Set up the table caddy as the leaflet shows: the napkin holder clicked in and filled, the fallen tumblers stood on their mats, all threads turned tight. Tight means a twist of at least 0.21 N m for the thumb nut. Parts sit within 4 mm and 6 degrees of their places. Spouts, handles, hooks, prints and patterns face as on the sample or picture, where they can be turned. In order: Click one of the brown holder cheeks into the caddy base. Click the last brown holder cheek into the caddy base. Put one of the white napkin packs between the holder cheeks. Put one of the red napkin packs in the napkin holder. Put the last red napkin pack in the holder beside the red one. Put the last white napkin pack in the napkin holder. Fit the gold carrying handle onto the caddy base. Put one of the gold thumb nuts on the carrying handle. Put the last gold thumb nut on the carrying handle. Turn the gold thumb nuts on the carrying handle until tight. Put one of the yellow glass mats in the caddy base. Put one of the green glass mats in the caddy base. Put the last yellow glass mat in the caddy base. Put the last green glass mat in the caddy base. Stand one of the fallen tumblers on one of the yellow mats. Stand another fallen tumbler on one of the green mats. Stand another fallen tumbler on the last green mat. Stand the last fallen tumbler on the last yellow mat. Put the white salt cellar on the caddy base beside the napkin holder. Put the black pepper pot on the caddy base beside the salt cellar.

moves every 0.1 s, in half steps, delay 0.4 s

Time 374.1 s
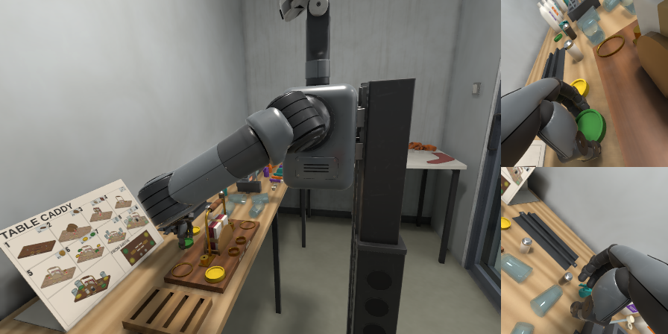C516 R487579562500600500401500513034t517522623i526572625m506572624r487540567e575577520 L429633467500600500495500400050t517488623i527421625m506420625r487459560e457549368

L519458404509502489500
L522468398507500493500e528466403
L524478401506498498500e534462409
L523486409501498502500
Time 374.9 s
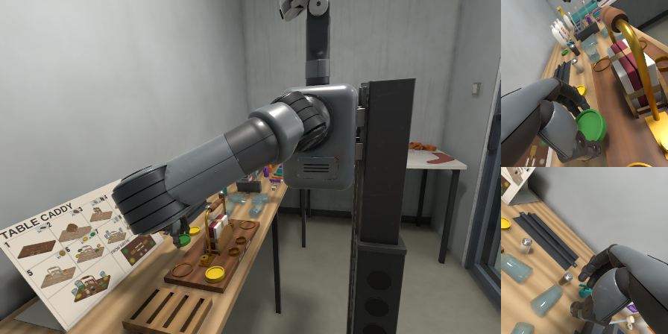C516 R487579562500600500401500513034t517522623i526572625m506572624r487540567e575577520 L434615442507599509494509401050t517488623i527420625m506420625r487458557e462537340

L505534482
L502524499
L500510500
hold
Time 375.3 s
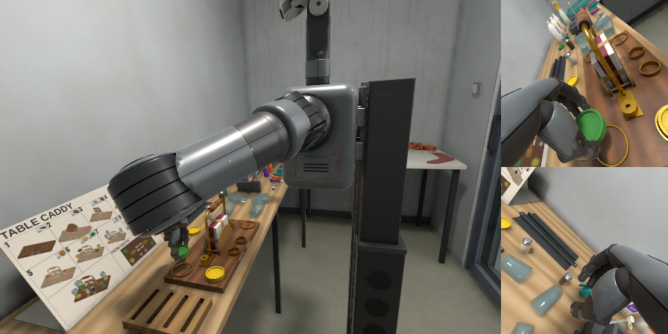C516 R487579562500600500401500513034t517522623i526572625m506572624r487540567e575577520 L437616425501600503495503400050t517488623i527420625m506420625r486458557e469531327

hold
L500510500
L500520500
L501524502
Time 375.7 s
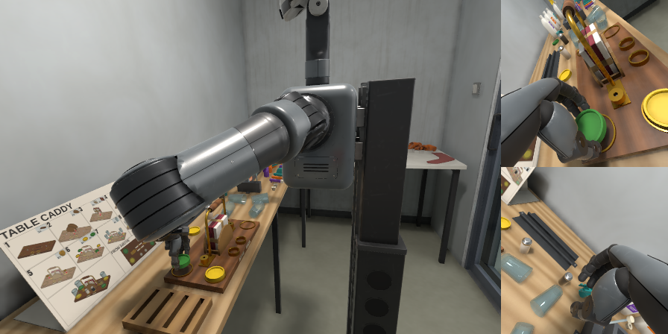C516 R487580562500600500401500513034t517522623i526572625m506572624r487540567e575577520 L438621422500600500494500400050t517488623i527420625m506420625r487458557e469532327

L500522500
L500518500
L500514500
L500508500
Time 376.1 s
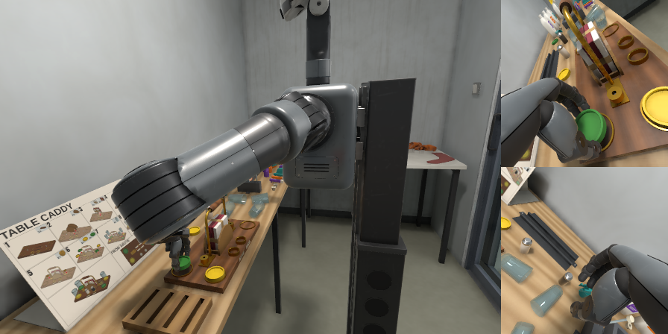C516 R487579562500600500401500513034t517522623i526572625m506572624r487540567e575577520 L438623422500600500494500400050t517488623i527420625m506420625r486458557e469534328

hold
hold
L502502499499500498500t500494500i500503500m500503500
Lt500501500i500501500m500501500
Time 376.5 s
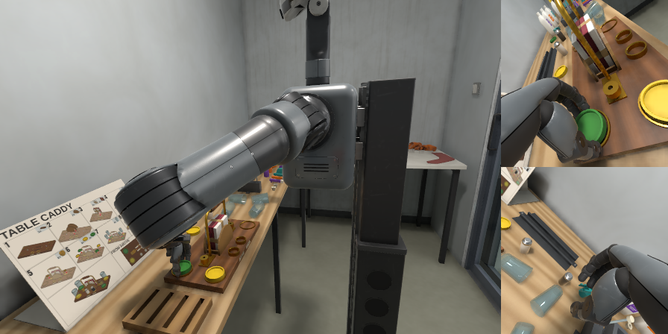C516 R487579562500600500401500513034t517522623i526572625m506572624r487540567e575577520 L438627422500600500494500400050t517488623i527420625m506420625r486458557e469536329

Li500499500m500499500
Lt500501500i500498500m500498500
Lt500501500i500497500m500497500
Lt500502500i500497500m500496500
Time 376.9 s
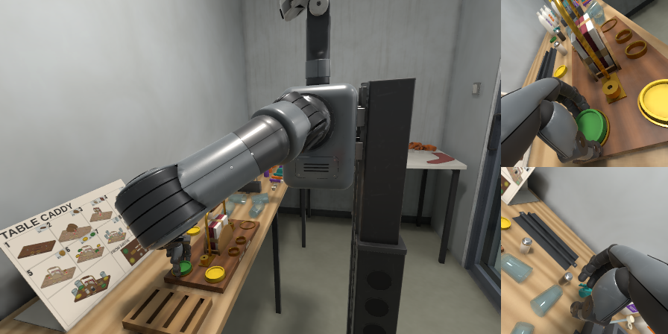C516 R487579562500600500401500513034t517522623i526572625m506572624r487540567e575577520 L438627422501600500494500400051t517488623i527420625m506420624r486458557e469536329

Lt500508500i501492500m500489501r500501504
Li501492500m500490500r500501505
Lt500505500m500494500r500501505
Lr500501505
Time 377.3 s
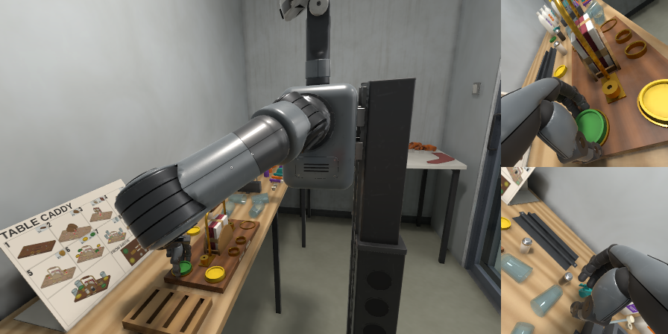C516 R487579562500600500401500513034t517522623i526572625m506572624r487540567e575577520 L438627422501600500494500400055t517491623i527418625m506419624r487458557e469536329

R494504492500498500500t500494500i501505500m500506500 L498492501r500501505
R484514477500494500500t500488500i501511500m500511500 L498478501
R469526458500490500500t500484500i501515500m500516500 L500466500
R455538441500486500500t500484500i501515500m500516500 L502464499e499472491
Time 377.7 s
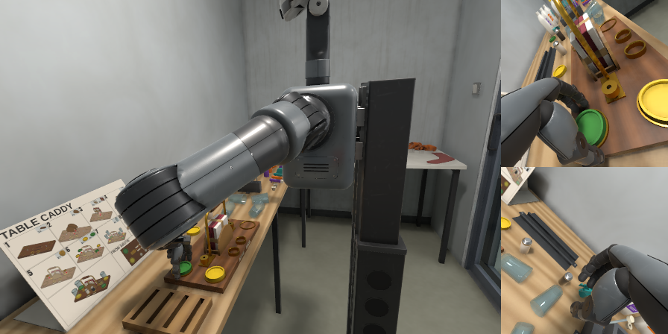C516 R487579562500600500401500513034t517522623i526572625m506572624r487540567e575577520 L438627422501600500494500400071t517497624i527410625m506409624r487459562e469536329

R447544430500482500500 L499474498
R445546426500482500500m500505500 L497488499
R446546425500482500500
R445546424500482500500i500501500
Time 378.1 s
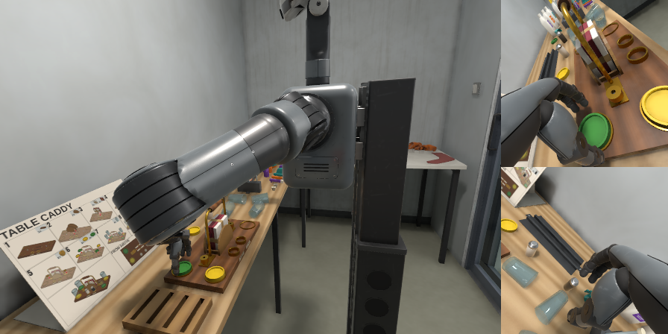C516 R482583556500600500400500507060t517509623i527585625m506586625r487540567e574578518 L438622422501600500494500400072t517498623i528410625m506409624r487460566e469534328

R445546424498482501500
R445544426499482503500
R446546428501482502500
R445546426500482500500e462512483
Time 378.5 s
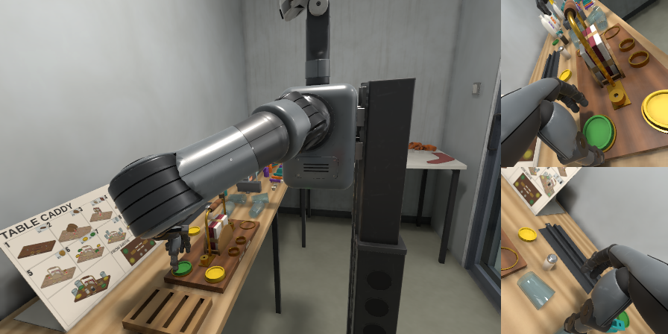C516 R470593540501600500400501494075t517501623i528592625m506593625r487540567e571580516 L438620422501600500494500400072t517498623i528410625m506409624r487460566e469531328

R445546426498482501500e458512481
R445546426498482501500e459510482
R446546425500480500500e457508483
R446544425501482502500
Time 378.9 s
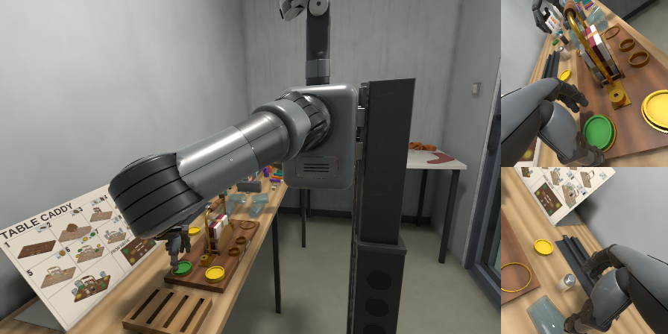C516 R458603524500600501402501481076t517501623i528593625m506593625r487540567e565582513 L438620422501600500494500400072t517498623i528410625m506409624r487460566e469531328

R445544426499482503500
R446544428498482501500
R454540437500484500500
R466530453501488502500
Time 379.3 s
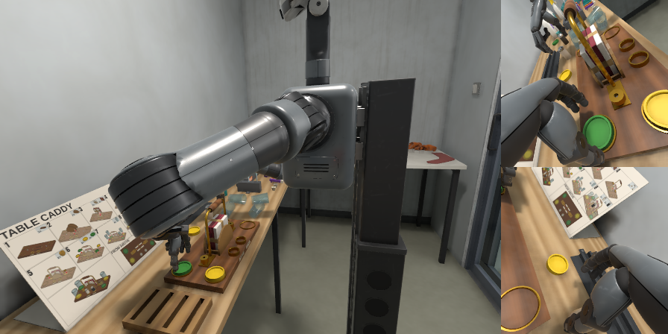C516 R446613508501600500406501467076t517501623i528593625m506593625r487540567e555585510 L438620422501600500494500400072t517498623i528410625m506409624r487460566e469531328

R480516470
R492506488498498501500
hold
hold
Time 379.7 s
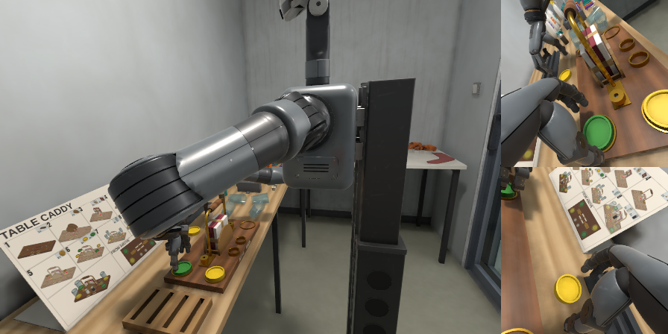C516 R435623494501600500410501455076t517501623i528593625m506593625r487540567e544585506 L438620422501600500494500400072t517498623i528410625m506409624r487460566e469531328

hold
R499514498
R496528498
R499534498
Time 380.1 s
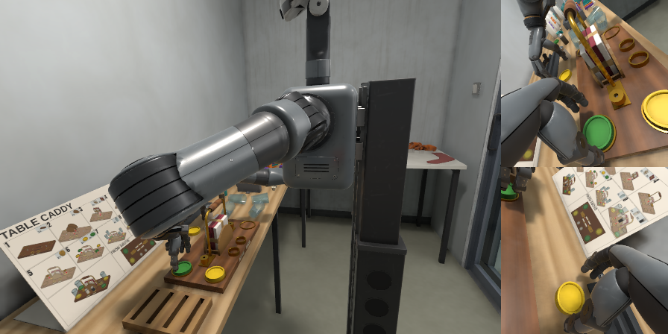C516 R433624491500600500411500454076t517501623i528593625m506593625r487540567e542585505 L438620422501600500494500400072t517498623i528410625m506409624r487460566e469531328

R500532500
R501530502
R500524500
R500516500
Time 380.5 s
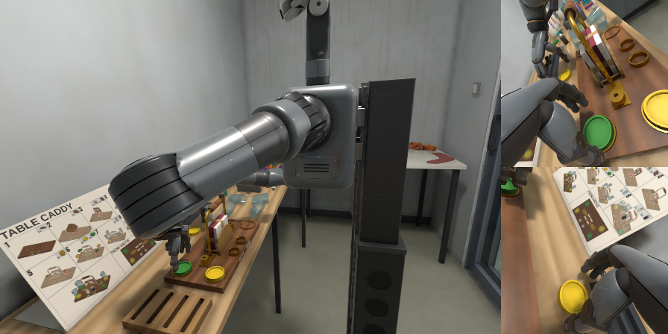C516 R433628491500600500411500454076t517501623i528593625m506593625r487540567e542585505 L438620422501600500494500400072t517498623i528410625m506409624r487460566e469531328

hold
hold
Rt500504500i500499500m500497500
Rt500506500i500496500m500495500
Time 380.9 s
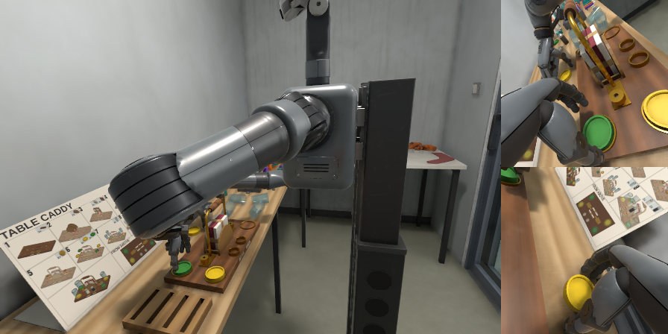C516 R433634491500600500411500454076t517501623i528593625m506593625r487540567e542585504 L438620422501600500494500400072t517498623i528410625m506409624r487460566e469531328

Rt500506500m500495500
Rt500506500i500496500m500495500
Rt500505500i500496500m500495500
Rt500505500i500496500m500495500
Rt500505500i500496500m500495500
Rt500504500i500496500m500495500
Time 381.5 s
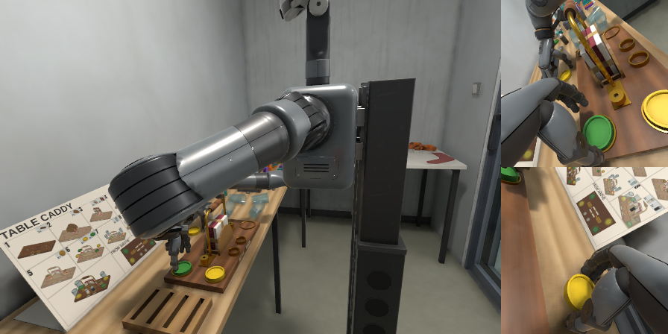C516 R433634491500600500411500454067t517506623i527590625m506589625r487540567e542585504 L438620422501600500494500400072t517498623i528410625m506409624r487460566e469531328

Rt500504500i500496500m500495500
Rt500499500i500496500m500500499
Ri500496500m500501500
Rt500502500i500500499m500498500
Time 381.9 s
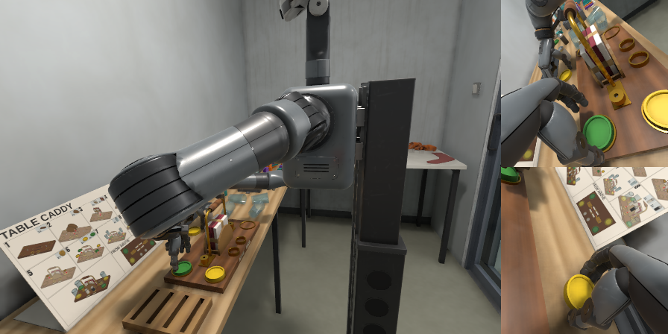C516 R433634491500600500411500454056t517512623i527585625m506583625r487540567e542585504 L438620422501600500494500400072t517498623i528410625m506409624r487460566e469531328

Rt500508500i500499500m500496500r500500499
Rt501512499i500497500m500494499r500500497
Ri500496500
Rt501511499i500494500m500493499r500500497
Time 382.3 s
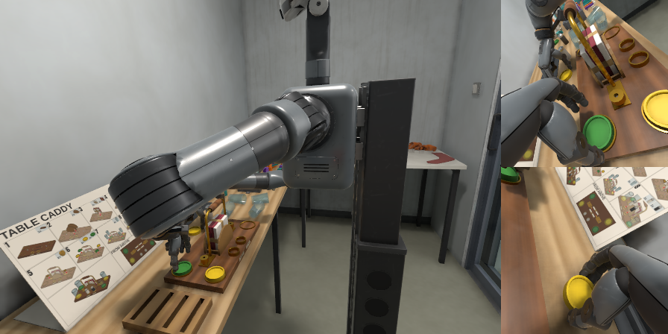C516 R433634491500600500411500454054t517511623i527581625m506582625r487540567e542585504 L438620422501600500494500400072t517498623i528410625m506409624r487460566e469531328

Rr500500497
Rr500500497
Rr500500497
R500498500
R500482500r500501497
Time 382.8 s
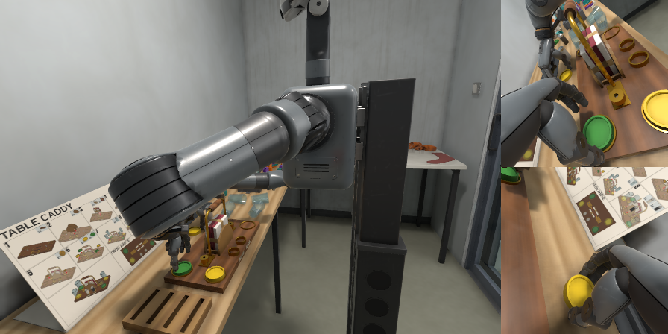C516 R433634491500600500411500454051t517513623i527581625m506581625r487540564e542585504 L438620422501600500494500400072t517498623i528410625m506409624r487460566e469531328

R503464501
R516452506498498501500
R533448513493494500500t500511499r500501499
R557450519488494501500
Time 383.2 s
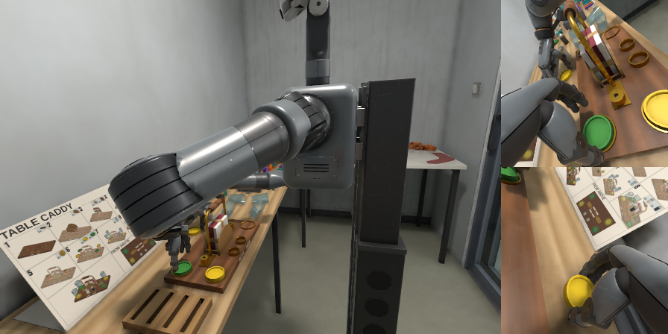C516 R433634491500600500411500454051t517513623i527581625m506580625r487540560e542585504 L438620422501600500494500400072t517498623i528410625m506409624r487460566e469531328

R576456523489496498500
R581470520497500495500e566502508
R576482516505502494500e565502499
R577492513511506498500
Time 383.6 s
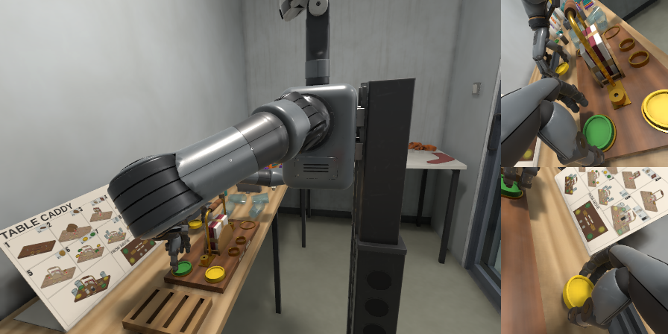C516 R436625492500600498412498452051t517513624i527581625m506580625r487541558e545585506 L438620422501600500494500400072t517498623i528410625m506409624r487460566e469531328

R576498511511506502500t501511499r500501499
R550514509
R519526504
R501522502
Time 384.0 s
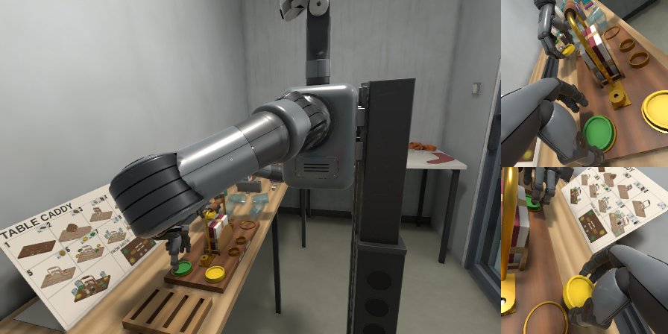C516 R452618496501600495412499452051t517513623i527581625m506580625r487542557e559585508 L438620422501600500494500400072t517498623i528410625m506409624r487460566e469531328

R497510499
hold
hold
hold
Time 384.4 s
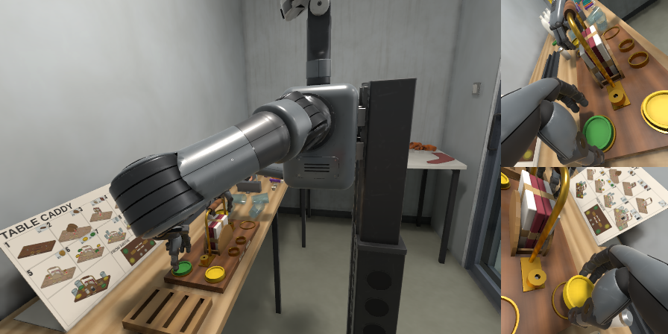C516 R463619498500600500411500454051t517513623i527581625m506580625r486543556e571585507 L438620422501600500494500400072t517498623i528410625m506409624r487460566e469531328

hold
R500510500 L500500500
R500520500498500501500
R502524499496500501500
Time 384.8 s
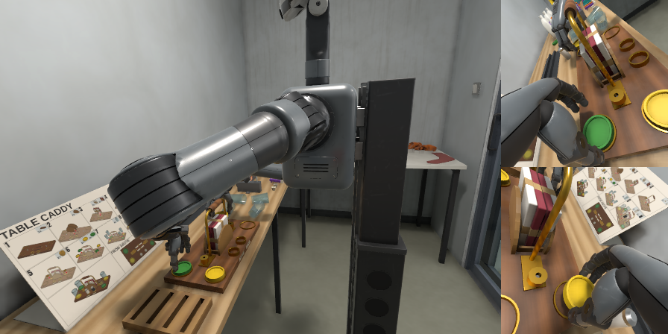C516 R463621498500600500411500454051t517513623i527581625m506580625r486543556e571585507 L438620422501600500494500400072t517498623i528410625m506409624r487460566e469531328

R500522500
R500520500
R500514500
R500508500
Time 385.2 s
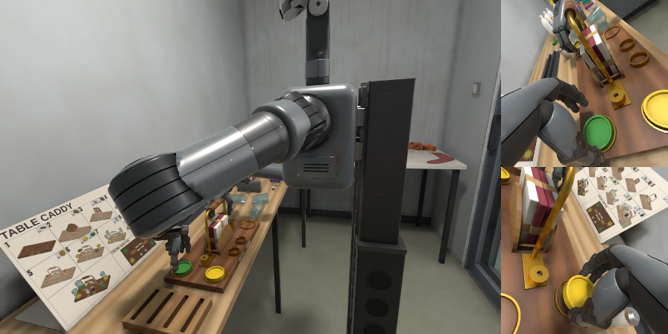C516 R463623498500600500411500454051t517513623i527581625m506580625r486543556e571585506 L438620422501600500494500400072t517498623i528410625m506409624r487460566e469531328

hold
hold
Rt501506500i500498500m500497500
Rt499500500i500499500m500499500
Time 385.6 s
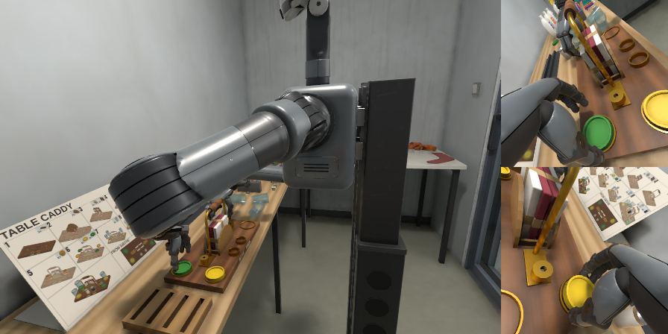C516 R463628498500600498411499454051t517513623i527581625m506580625r486543556e571585506 L438620422501600500494500400072t517498623i528410625m506409624r487460566e469531328

Rt500499500i500501500m500501500
Rt500499500i500502500m500502500
Rt500499500i500503500m500503500
Rt500498500i500503500m500504500
Rt500492500i501508500m500508500r500499504
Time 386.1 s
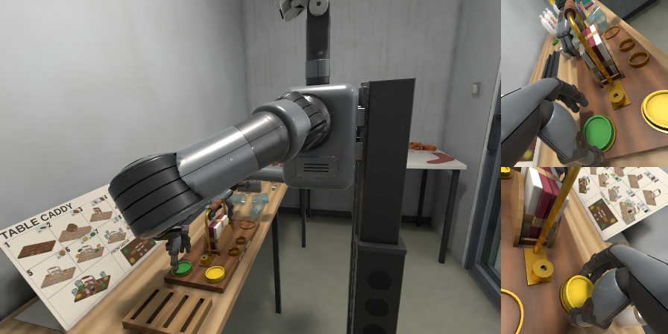C516 R463628498500600498411499454052t516511624i527581625m506580625r486543556e572585506 L438620422501600500494500400072t517498623i528410625m506409624r487460566e469531328

Rt500492500m500508500r500499505
Rr500499505
Rr500499505
R500490500r500499505 L500488500
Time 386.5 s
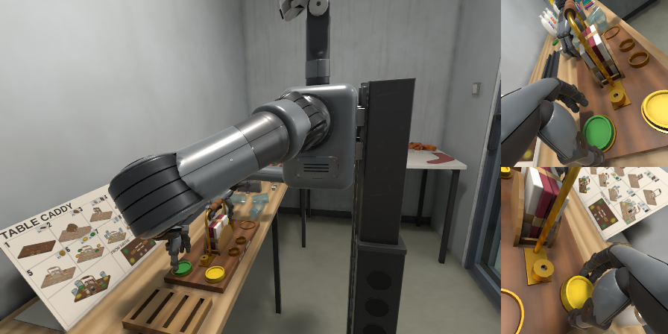C516 R463628498500600498411499454058t516510624i527584625m506584625r486543556e572585506 L438620422501600500494500400072t517498623i528410625m506409624r487460566e469531328

R502472499r500499504 L500470500
R502454499t500498500i500502500m500502500 L500446500
R500444500 L500424500
R500440500 L500420500
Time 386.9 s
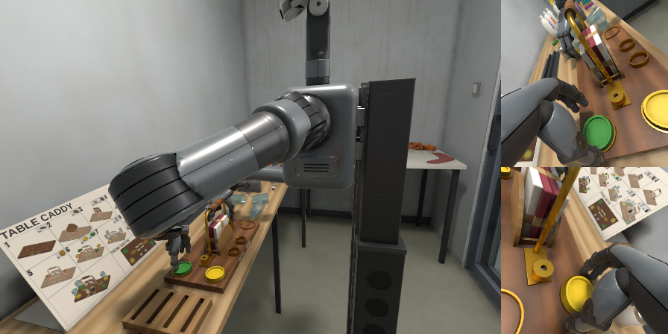C516 R463628498500600498411499454072t516503624i528590625m506591625r487541563e571585506 L438620422501600500494500400072t517498623i528410625m506409624r487460566e469531328

R500442500e489500505 L500436500
R500456500 L500462500
L500484500
R500496500
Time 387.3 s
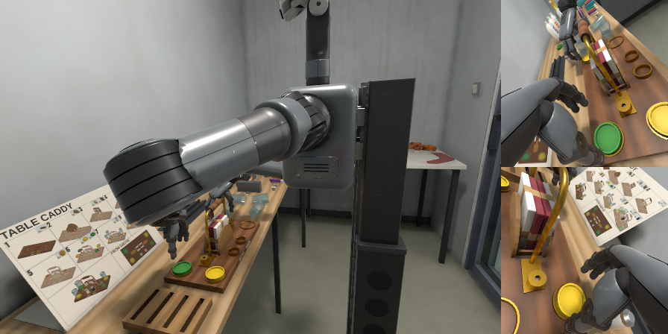C516 R463618498500600498411499454075t516501624i528592625m506593625r487540566e571584507 L438607422500600500494500400072t517498623i528410625m506409624r487460566e470526325

hold
hold
B505500500
B517500500
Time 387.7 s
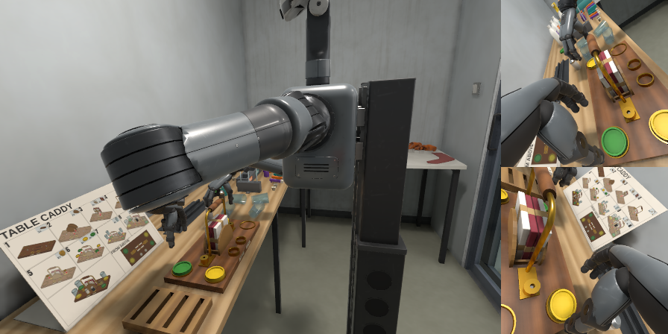C516 R463611498500600498411499454075t516500624i528592625m506593625r487540566e569584508 L438600422501600500494500400072t517498623i528410625m506409624r487460566e471521324

B530500500
B537500500
B532500500
B518500500
hold
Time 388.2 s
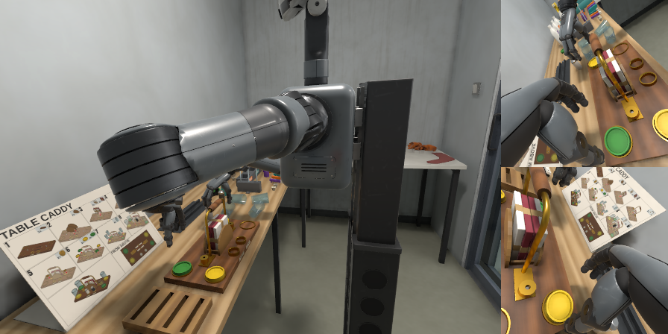C516 R460610499499600498411499454075t516500624i528592625m506593625r487540566e567584509 L435599423500600500494500400072t517498623i528410625m506409624r487460566e468521324

hold
hold
hold
hold
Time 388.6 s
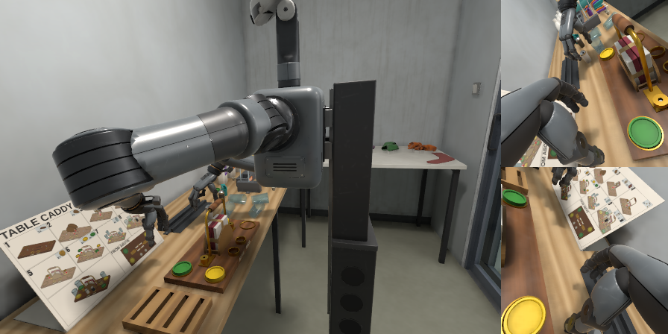C516 R446612503501600498411500454075t516500624i528592625m506593625r487540566e555584513 L421601427502600500494500400072t517498623i528410625m506409624r487460566e456521328

hold
hold
hold
hold
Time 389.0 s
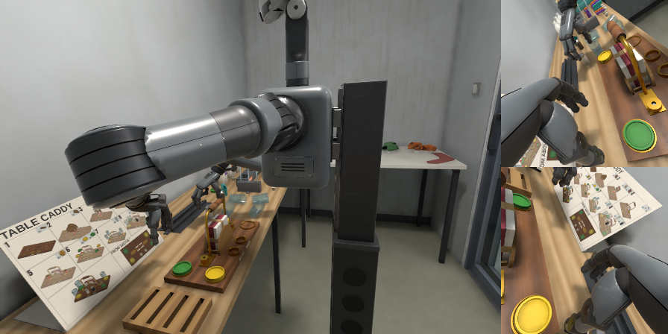C516 R449610502500600498411499454075t516500624i528592625m506593625r487540566e555584513 L424599426501600500494500400072t517498623i528410625m506409624r487460566e456521328

R487494521501508497500
R473490545500518493500
R468484566499526491500
R467482579499532491500
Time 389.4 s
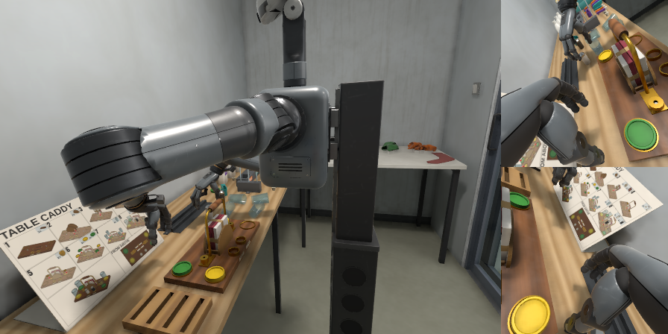C516 R449610502500600498411499454075t516500624i528592625m506593625r487540566e555584513 L424600427501600500494500400072t517498623i528410625m506409624r487460566e456521328

R472482582502536492500
R474484583503538493500
R479490582503538493500
R483492582503538493500
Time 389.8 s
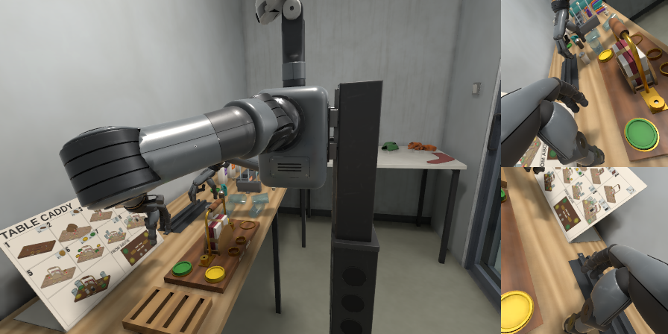C516 R444608513505600497405503468075t516500624i528592625m506593625r487540566e550584515 L423600427501600500494500400072t517498623i528410625m506409624r487460566e456521328

R488496581503538493500
R490498582503538493500
R492500581502538496500
R492502581503536498500
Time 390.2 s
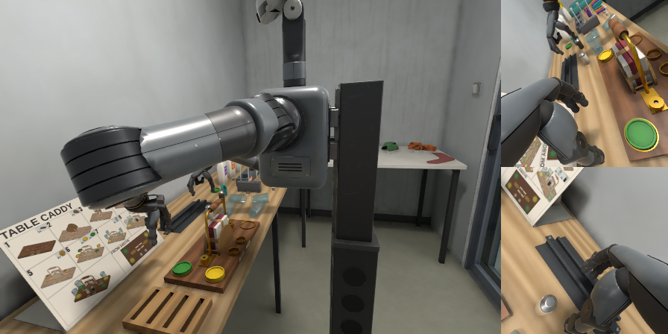C516 R439605531509599496401509495075t516500624i528592625m506593625r487540566e542583518 L424600427501600500494500400072t517498623i528410625m506409624r487460566e456521328

R493504582505536497500
R496504583505538497500
R498506582505538497500
R498506582503538498500
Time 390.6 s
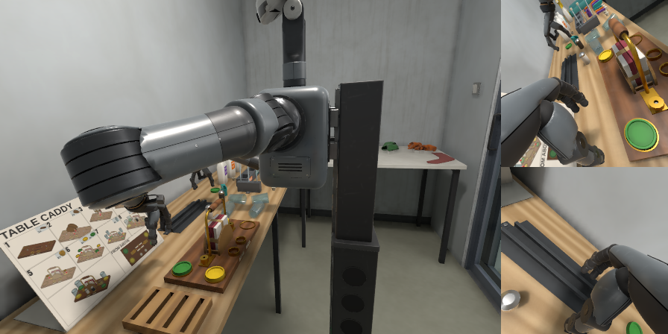C516 R437605548512599494404513523075t516500624i528592625m506593625r487540566e536581521 L424600427501600500494500400072t517498623i528410625m506409624r487460566e456521328

R499506580504538499500
R499508580507538500500
R500510578507538500500
R500512575506536501500
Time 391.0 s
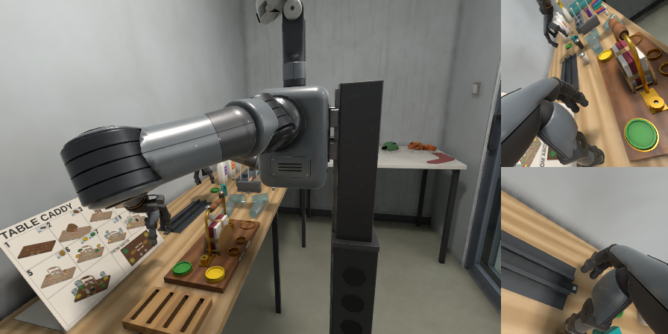C516 R436606566513599493414515549075t516500624i528592625m506593625r487540566e531578524 L424600427501600500494500400072t517498623i528410625m506409624r487460566e456521328

R504514573507536503500
R506516573508538504500
R507522570508538504500
R508528565508536504500
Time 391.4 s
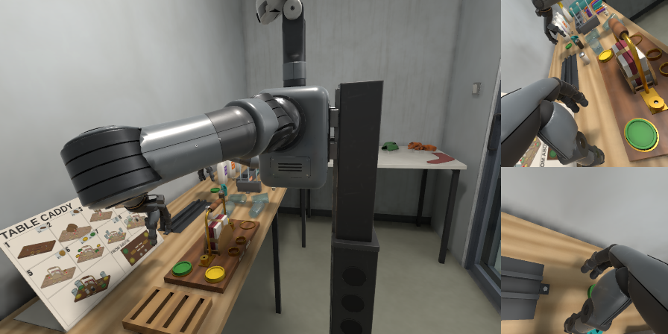C516 R436608583511599493432513572075t516500624i528592625m506593625r487540566e526575526 L424600427501600500494500400072t517498623i528410625m506409624r487460566e456521328

R512538560509536506500
R514546556508536509500
R513550544508530509500
R511544531507520507500
